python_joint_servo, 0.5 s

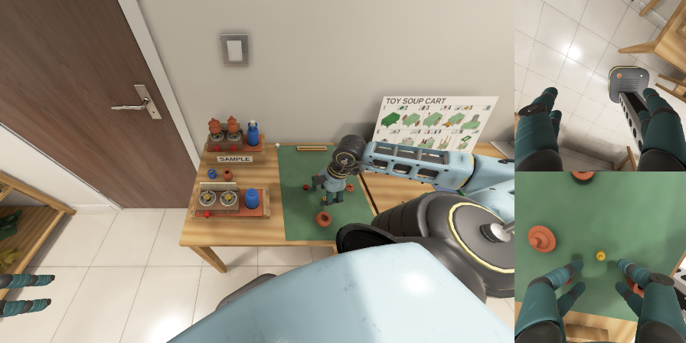R joints 98 109 -123 133 -109 74 42, 277 -390 52, 0 0 -100, -97 23 0, 44, tips 18 -30 131, 19 30 131, -19 30 131, -19 -30 131. L joints 141 98 -118 139 -76 110 -45, 292 330 259, 0 0 -100, 0 -100 0, 112, tips 19 66 131, 19 -66 131, -19 -66 131, -19 66 131. Torso joints 703. Base. Head -28 53. Camera 117 -35 593, 53 -29 -80, -47 -88 0
right.servo_j([1.716, 1.894, -2.140, 2.325, -1.906, 1.296, 0.726])
right.gripper.move(0.044)
right.move_thumb(0.018, -0.030, 0.131)
right.move_index(0.019, 0.030, 0.131)
right.move_middle(-0.019, 0.030, 0.131)
right.move_ring(-0.019, -0.030, 0.131)
left.servo_j([2.467, 1.717, -2.055, 2.430, -1.331, 1.921, -0.784])
left.gripper.move(0.112)
left.move_thumb(0.019, 0.066, 0.131)
left.move_index(0.019, -0.066, 0.131)
left.move_middle(-0.019, -0.066, 0.131)
left.move_ring(-0.019, 0.066, 0.131)
torso.move(0.703)
base.move(0.000, 0.000, 0.000)
head.move(-0.491, 0.919)

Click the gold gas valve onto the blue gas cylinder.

right.servo_j([1.687, 1.865, -2.185, 2.306, -1.955, 1.227, 0.753])
right.gripper.move(0.034)
right.move_thumb(0.018, -0.024, 0.131)
right.move_index(0.019, 0.022, 0.130)
right.move_middle(-0.019, 0.021, 0.130)
right.move_ring(-0.019, -0.021, 0.130)
